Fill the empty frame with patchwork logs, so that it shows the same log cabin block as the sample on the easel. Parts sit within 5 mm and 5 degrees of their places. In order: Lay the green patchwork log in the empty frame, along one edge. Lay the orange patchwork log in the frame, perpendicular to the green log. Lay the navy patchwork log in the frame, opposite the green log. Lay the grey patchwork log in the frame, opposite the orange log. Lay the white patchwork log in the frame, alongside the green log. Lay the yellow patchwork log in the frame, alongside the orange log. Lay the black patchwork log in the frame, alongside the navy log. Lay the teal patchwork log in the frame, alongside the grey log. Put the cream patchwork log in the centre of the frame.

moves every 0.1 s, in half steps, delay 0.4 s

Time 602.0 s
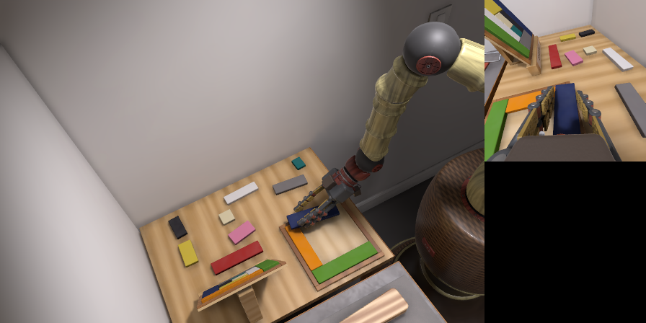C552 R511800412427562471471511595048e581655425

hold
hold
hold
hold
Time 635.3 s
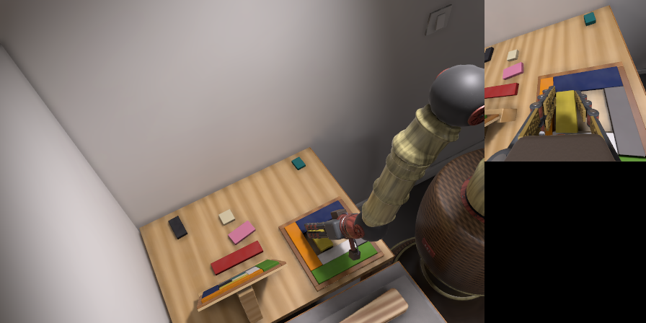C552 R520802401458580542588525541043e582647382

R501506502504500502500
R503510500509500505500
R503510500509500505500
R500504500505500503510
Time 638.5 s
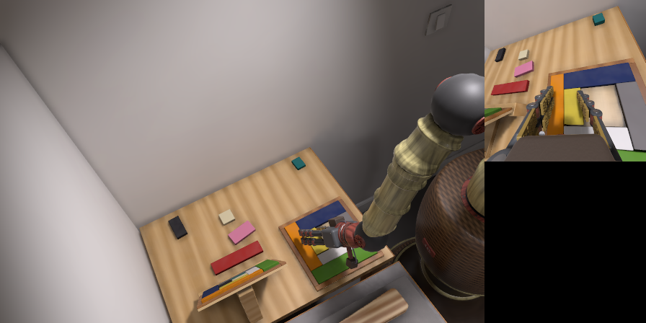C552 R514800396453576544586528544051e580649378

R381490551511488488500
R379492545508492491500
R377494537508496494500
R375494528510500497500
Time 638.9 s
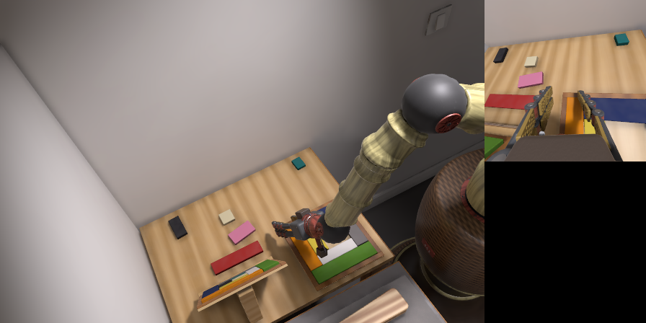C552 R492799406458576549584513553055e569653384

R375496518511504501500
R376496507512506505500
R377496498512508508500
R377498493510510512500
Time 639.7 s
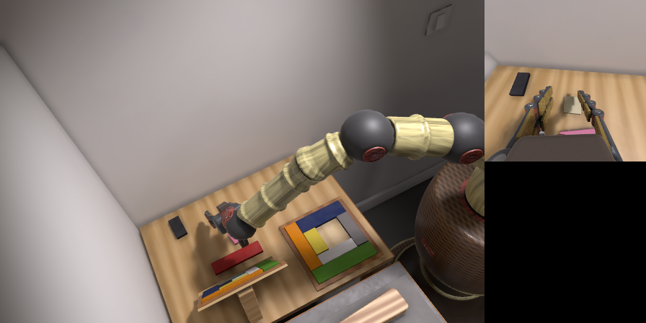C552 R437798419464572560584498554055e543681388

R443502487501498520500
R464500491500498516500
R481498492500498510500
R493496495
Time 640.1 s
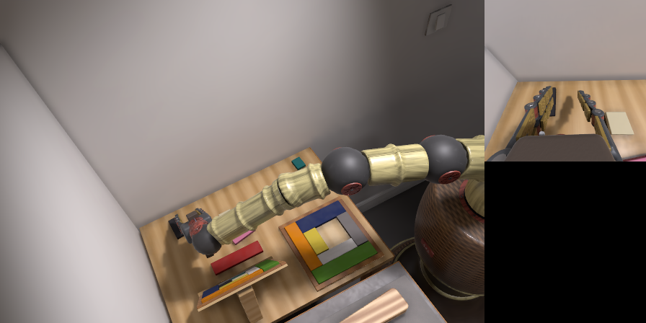C552 R413800417460565565588506548055e534707386

R502496496
hold
hold
hold
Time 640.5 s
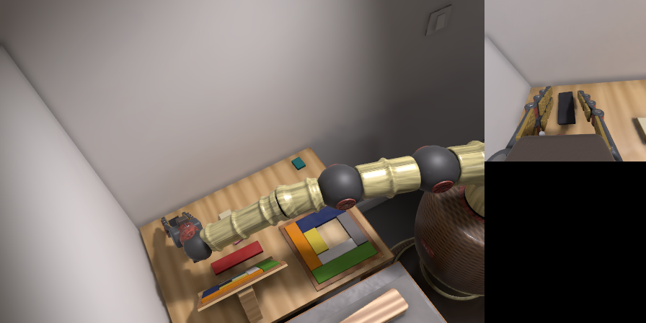C552 R403802416454561565586514548055e532719385

hold
R507494499
R509494498
hold
hold
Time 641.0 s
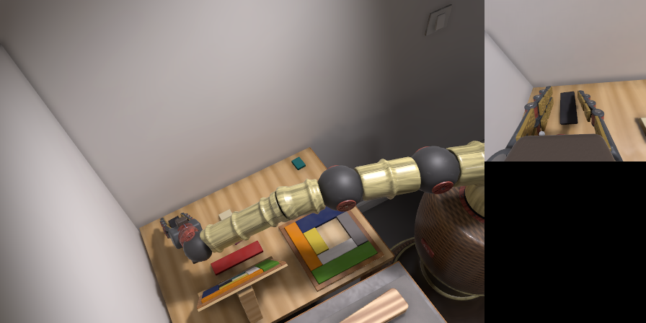C552 R402802415453560565586515549055e532720385

hold
R507510499
R509522498498500501500
R509526498
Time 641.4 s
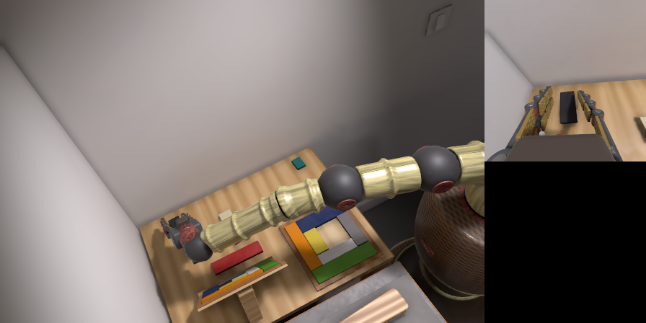C552 R403801415453560565586515549055e532719385

R504518499500500503475
R506512501
R506506501
R506500501
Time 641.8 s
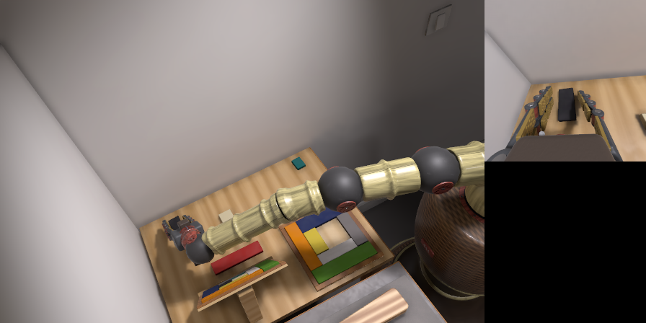C552 R403805414453560564586515549055e532721385

hold
hold
hold
hold
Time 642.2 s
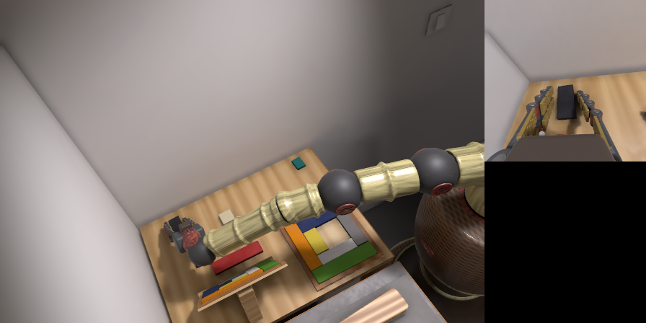C552 R403809414452560564586516549048e532724385

R506490501
R506484501
R506474501
R508470501
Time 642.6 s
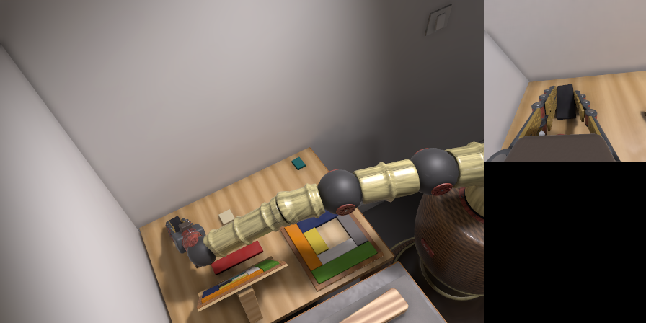C552 R403809414452560564586516549038e532724385

R520474502499500498500
R537482503497498497500
R558484507500496497500
R573480510502494499500
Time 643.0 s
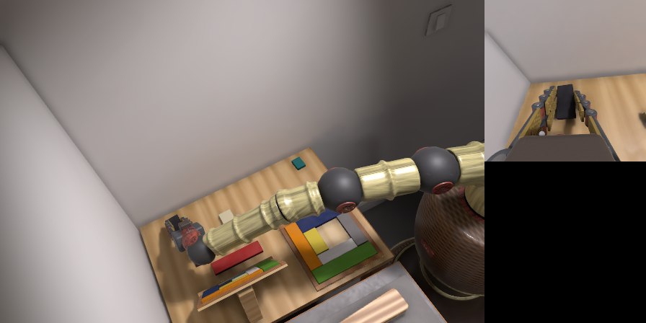C552 R403806414452560564586516549038e532722385

R586480510502488499500
R591480510503484500500
R599480509501482502500
R609482506501478502500
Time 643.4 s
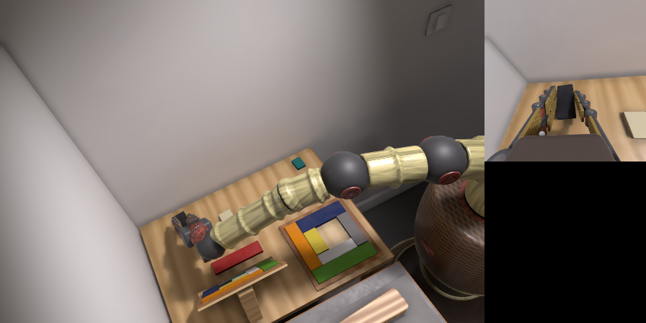C552 R412802415451561563585515551038e535707385

R618484504501472502500
R625486500500468500500
R630488494499464498500
R630490488500460497500
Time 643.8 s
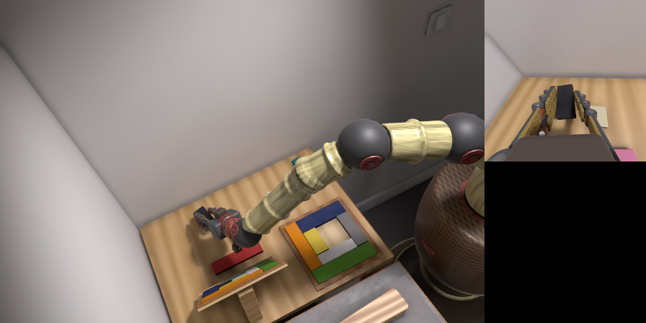C552 R432798417442559556576516562038e544683388

R629496484500456497500
R628498480500454497500
R627502478500450497500
R626504476502448499500
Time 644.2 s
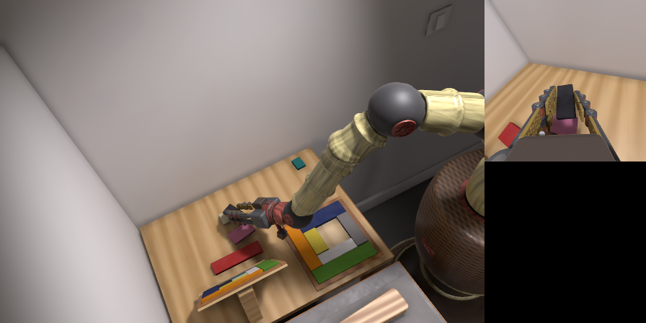C552 R460796416429559539558517580038e559665393

R627506475500446500500
R627508475497444500500
R623512479497444500500
R614512481497446503500
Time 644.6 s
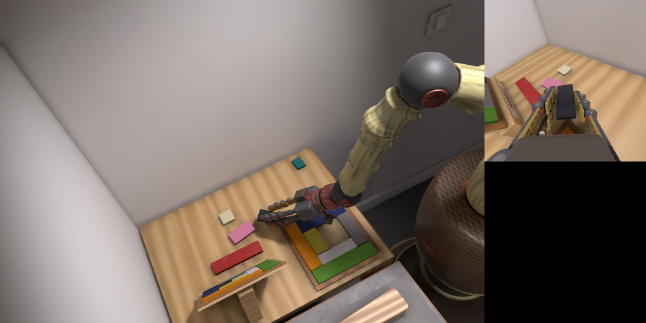C552 R488796412421560512526515595038e574655402

R600512482497452503500
R579512486498462501500
R558510488500470500500
R536506493501478502500
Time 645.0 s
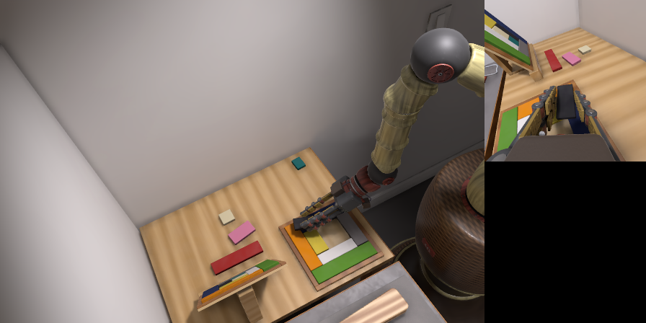C552 R516798406423560479487517598038e582653415

R520504496501488502500
hold
R503498500500498500500
hold
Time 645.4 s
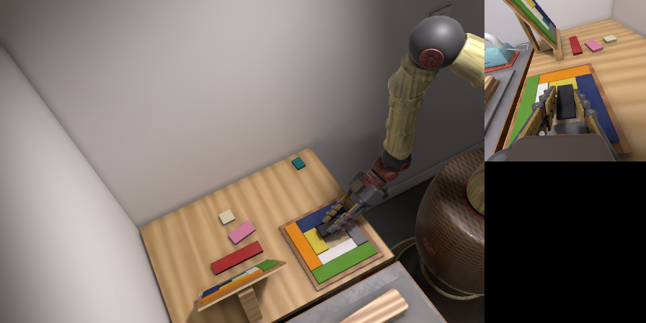C552 R532801403431559459462518591038e585655429

hold
R496498501503500497500
R493500501506500492500
R494498499506500492500
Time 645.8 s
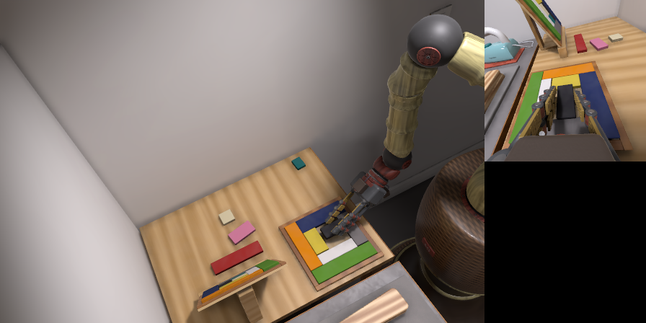C552 R533801403432559456458518589038e585656431

R499496498505500493500
R502500499502500496500e489496496
R502506499500500497500
R499506498
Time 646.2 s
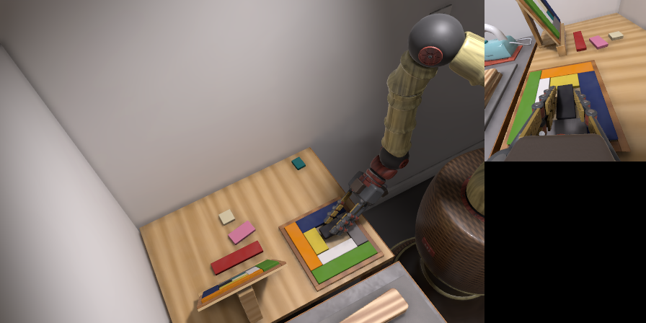C552 R532802403435563458458517589038e585655430

R497504497
R500506497498500507500
R504512499496500511500
R504512502495500509500
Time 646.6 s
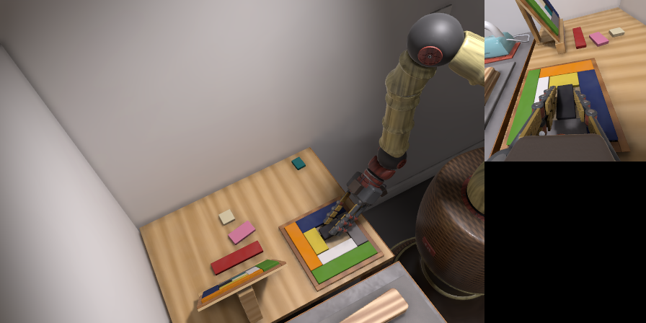C552 R532803403437565458459517590038e583653429

R501506502498500507510
R503500500500500503507
hold
hold
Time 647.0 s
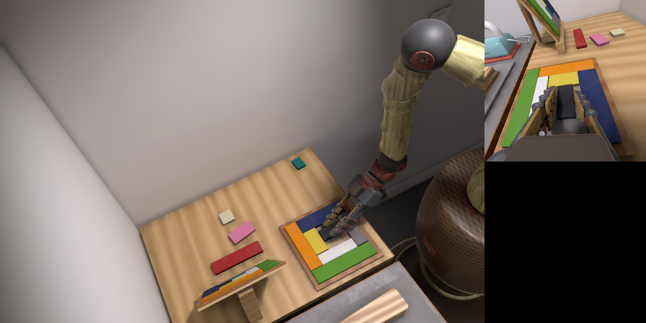C552 R532806403434561457458517589038e581658431

hold
hold
R502496499501500502500
R502492496509500505500
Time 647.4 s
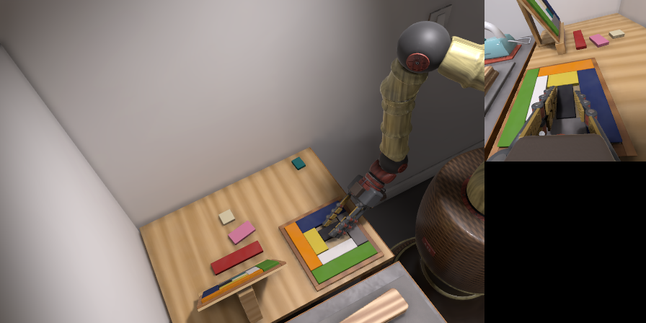C552 R532806403433560457458517589040e580660432

R503488495518500509500
R505488493519500510500
R503490495515500509500
R498492507508500504500
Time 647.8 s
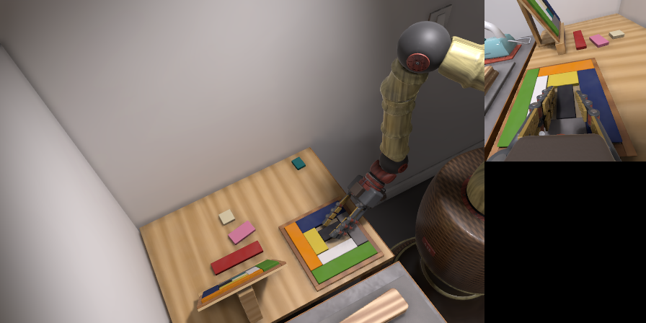C552 R532806403432560457458516589045e580660432

R491496520
R489496525
R492498519
R497498513
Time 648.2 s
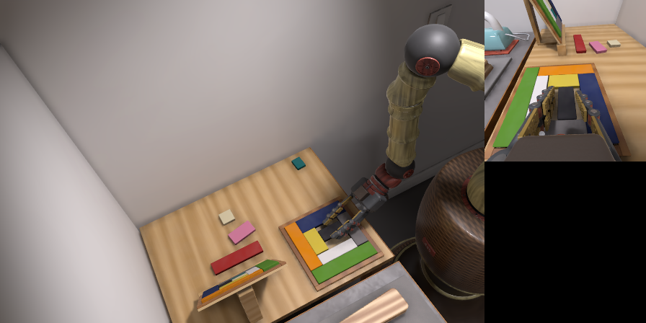C552 R532804402428560465457502590045e582659427

hold
R500496503
hold
hold
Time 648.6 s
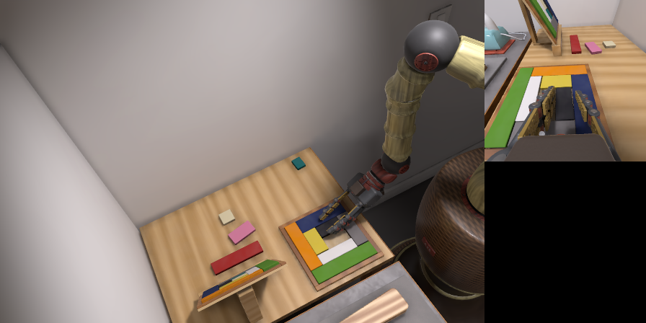C552 R530804407429560465457502590046e583658429

R502490499
R502486499
R502478499501500502500
R501474502501502502504
R497478518502512499500
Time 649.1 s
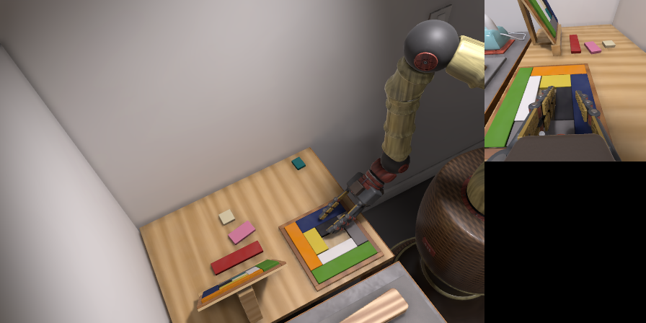C552 R530805407429560464457502590046e583658430

R492486535502526496500
R488492554503540495500
R482494572503550495500
R477496589503560495500
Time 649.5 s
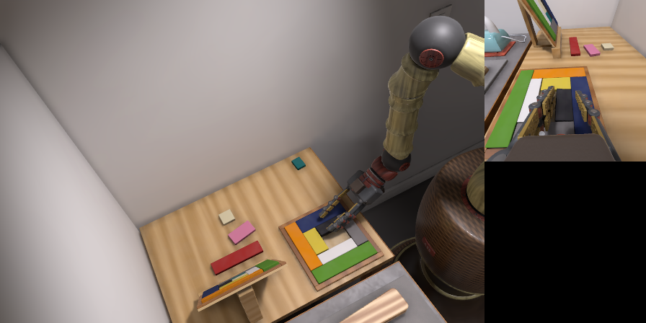C552 R530801407428560465458501591045e585655429

R472496601503568495500
R472496604502572496500
R472498604499574498500
R471498607496574501500
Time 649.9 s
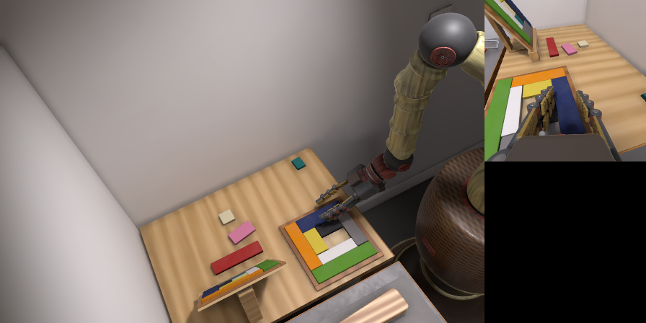C552 R526799419424564486483501599050e588651424

R471498607495574504500
R473500600492568506500
R476502590491562508500
R482502575492552509500
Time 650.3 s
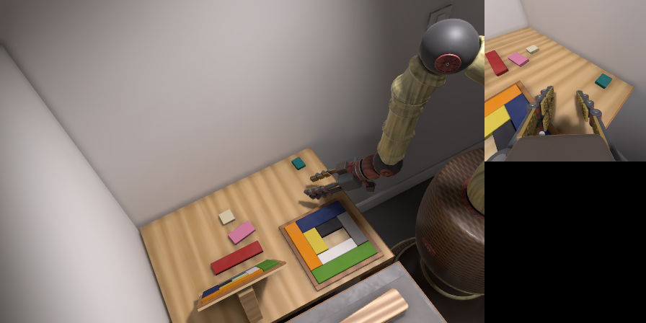C552 R520799441429566525534501594050e586651419

R486500558495540509500
R491500539497528505500
R496500524498518504500
R499498511
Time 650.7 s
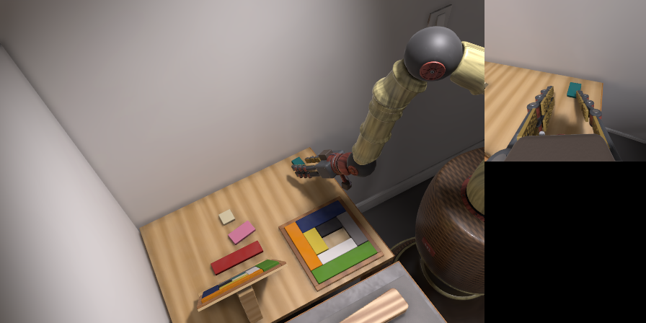C552 R513800463446566553575508566050e579654419

hold
hold
hold
R502496499
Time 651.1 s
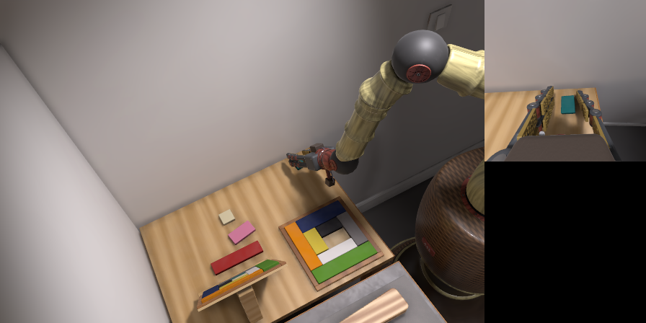C552 R511801472456566561587514547050e575657420

hold
R500496500
R499496498
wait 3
R506510498498502501500
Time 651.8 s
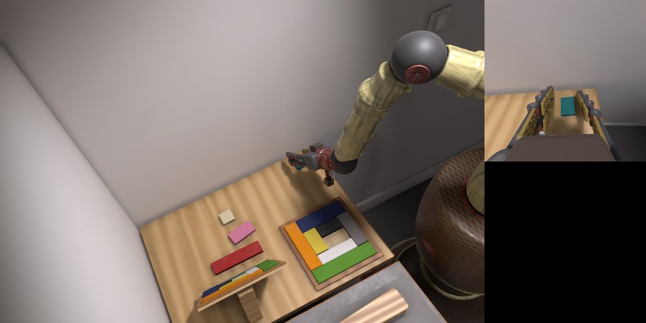C552 R510801473456565562587514547050e574657421

R508524494
R506526495498500501500
R503520497498500501475
R502512499
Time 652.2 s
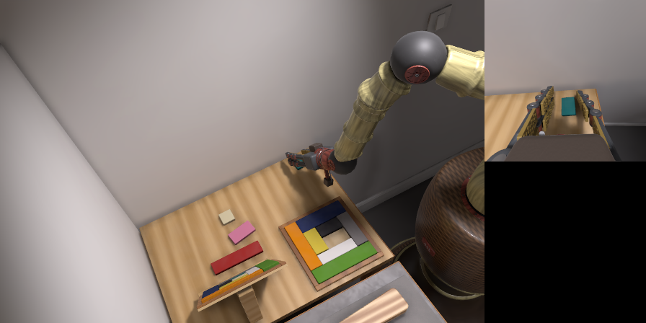C552 R510801473456565562587514546050e574657420

R503506500
R503500500
hold
hold
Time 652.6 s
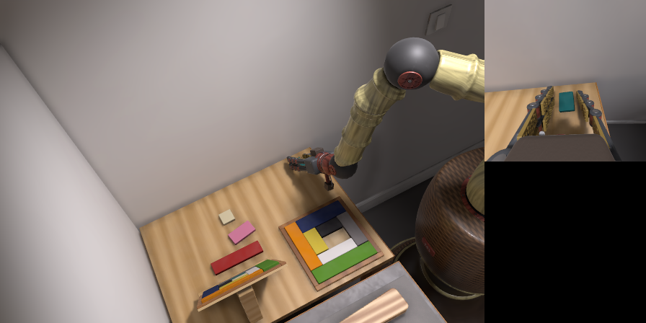C552 R511807472457566561588515546050e572661421

hold
hold
R502492499
R502486499
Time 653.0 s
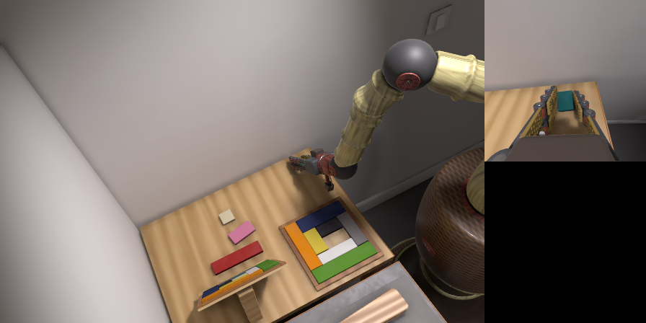C552 R511808472457566561588515546034e571662421

R502476499
R503472495
R511474478
R517478455
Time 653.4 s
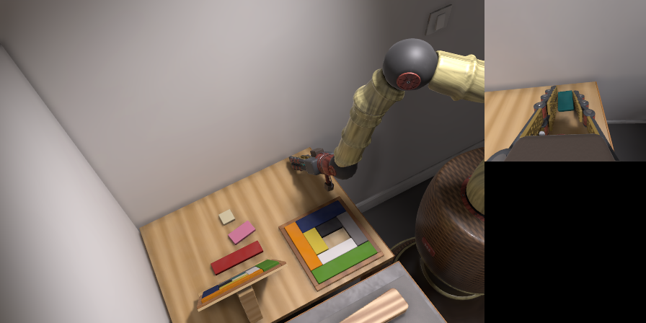C552 R511808472457566561588515546033e571662421

R522480430502502499500
R527480410502504499500
R535480391500506500500
R540480379
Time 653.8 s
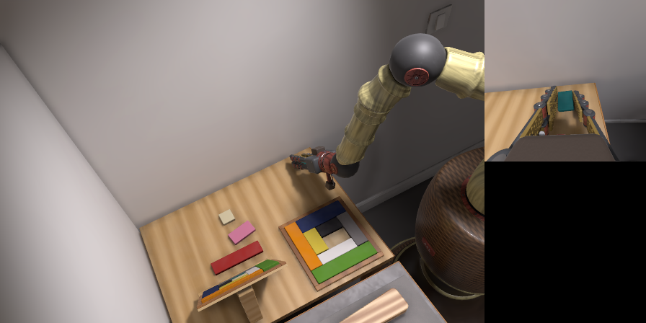C552 R512803469457566561588515546033e574658419

R543484376500504500500
R543488376500504500500
R543496373497504500500
R542502375
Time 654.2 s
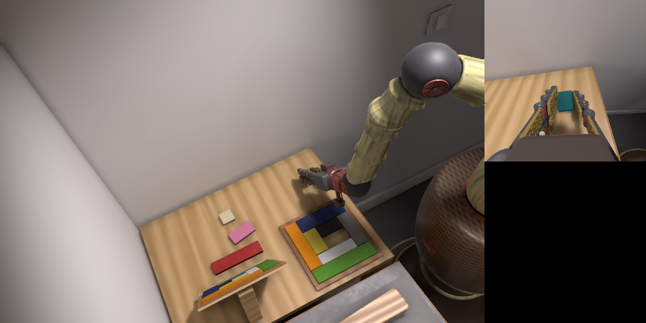C552 R518799448458566563589515543033e576653406

R541510383
R538512396
R531512415
R525512436
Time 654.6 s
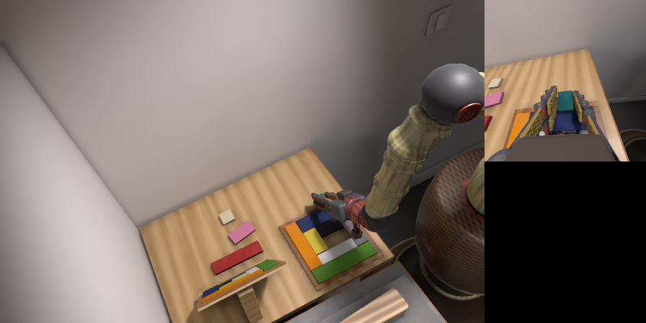C552 R527797421460565564590516541033e580650386

R515510459499498498500
R509506477
R505502491
hold
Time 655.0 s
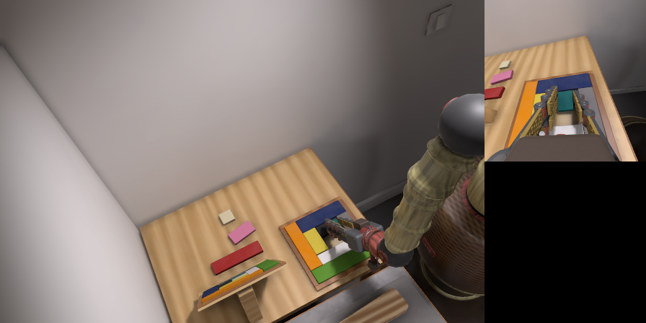C552 R535800400460565564590515541033e583652369

hold
hold
hold
hold
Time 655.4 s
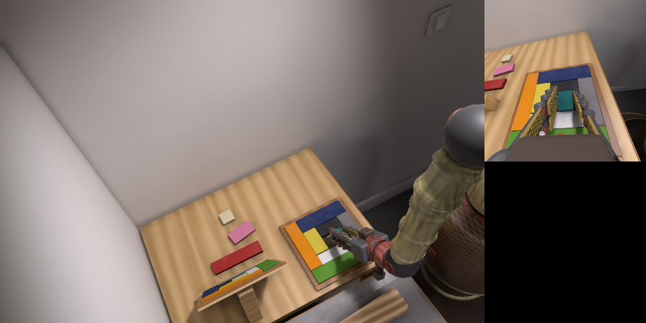C552 R537801395460566564590515542033e584653364

R500500503
hold
R501498504
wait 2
R499498506486502496500
R498500507475502489500
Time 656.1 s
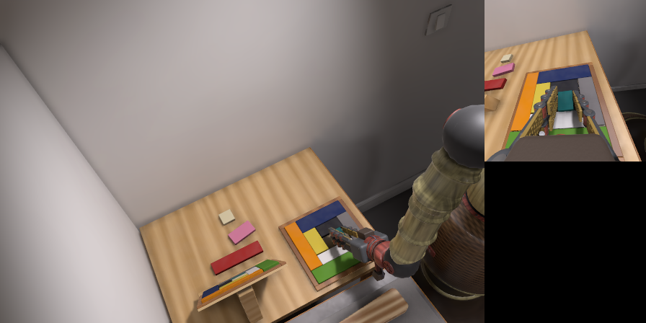C552 R536801395460566564590515542033e584654363

R499502508480500491500
R499504506489500496500
R500504503
R498502501503500500500
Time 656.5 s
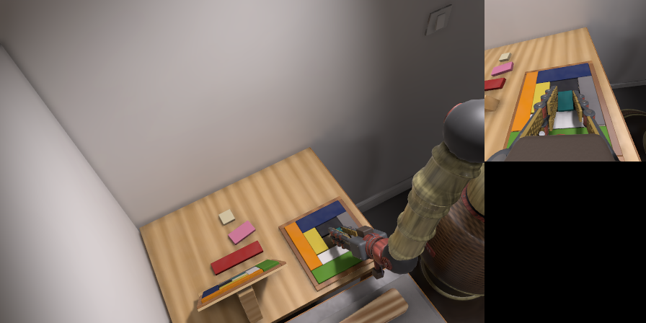C552 R536802395462570560590516540033e584652366

R503508500511500504500
R504514499518500509500
R503512497516500510500
R503510497509500505510
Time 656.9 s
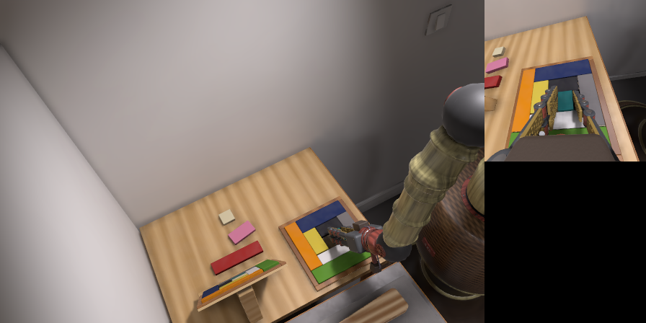C552 R536803396464576554591515539033e585649371

R504504499504498502507
hold
R503502500
hold
